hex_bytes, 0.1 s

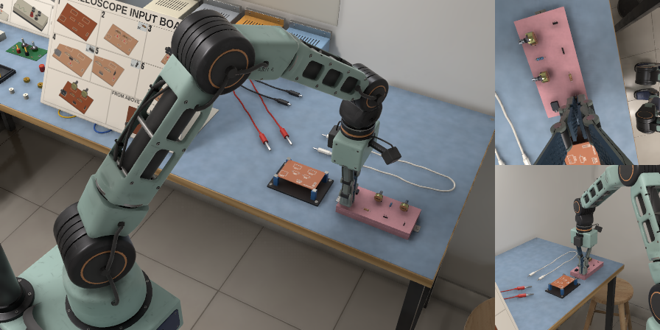R 204 931 879, 1 100 0, -48 0 -87, 3. Base. Camera 1752, 0 69 72, 100 1 0

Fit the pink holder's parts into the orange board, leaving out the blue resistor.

8008007E2800800800FFF800800800
